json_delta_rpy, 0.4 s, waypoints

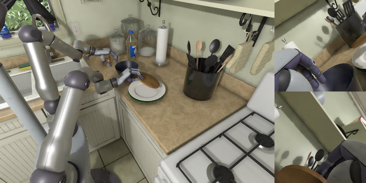R 541 207 128, 90 -13 -41, 42 5 91, 5, tips 17 41 136, 23 63 138, 5 61 137, -12 59 133. L 424 446 137, 48 -7 -87, -86 14 -49, 35, tips 17 -26 136, 25 -77 138, 5 -77 138, -14 -78 134. Camera 256 -548 656, 26 74 -62, 94 -35 -2

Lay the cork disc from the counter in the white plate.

{"right": {"position": {"x": -1.7, "y": -4.7, "z": -30.0}, "rotation": {"roll": 0.0, "pitch": 0.0, "yaw": -0.2}, "grip": 0.00, "thumb": {"thumb_x": -0.2, "thumb_y": 13.5, "thumb_z": -4.5}, "index": {"index_x": -0.8, "index_y": -9.1, "index_z": -3.6}, "middle": {"middle_x": 0.0, "middle_y": -3.1, "middle_z": -1.8}, "ring": {"ring_x": -0.2, "ring_y": -2.5, "ring_z": -1.0}}, "left": {"position": {"x": 9.4, "y": -3.5, "z": -35.0}, "grip": 0.34, "thumb": {"thumb_x": 0.1, "thumb_y": 0.6, "thumb_z": -0.1}, "index": {"index_x": 0.5, "index_y": 0.0, "index_z": 0.3}, "middle": {"middle_x": 0.0, "middle_y": -0.3, "middle_z": 0.1}, "ring": {"ring_x": -0.3, "ring_y": 0.1, "ring_z": 0.0}}}
